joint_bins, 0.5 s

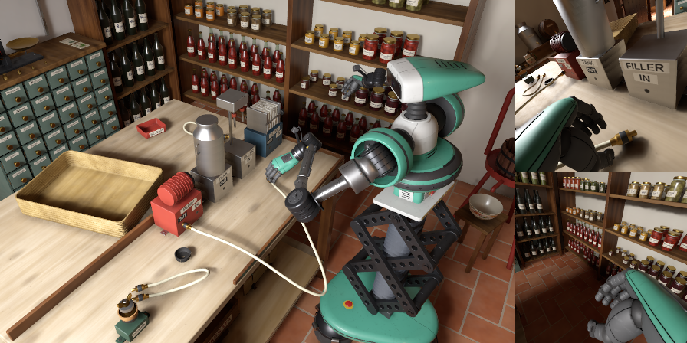R joints 31 65 -13 133 32 -89 99, 509 -294 228, 48 25 -84, 63 -77 13, 31, tips 15 24 124, 21 70 126, 4 70 125, -12 70 122, -27 73 109. L joints 45 45 -57 121 10 -115 120, 478 231 56, 29 2 -96, -36 -92 -13, 31, tips 15 -24 124, 21 -70 125, 4 -70 126, -12 -70 121, -27 -72 109. Torso joints 248. Base. Camera -454 1322 1192, 54 -57 -61, -73 -69 0

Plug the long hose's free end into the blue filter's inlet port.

128 128 128 128 128 128 128 82 128 128 128 128 128 128 128 128 128 128 128 128 128 128 128 129 126 127 121 126 134 125 83 128 128 128 128 128 128 128 128 128 128 128 128 128 128 128 128 128 128 128
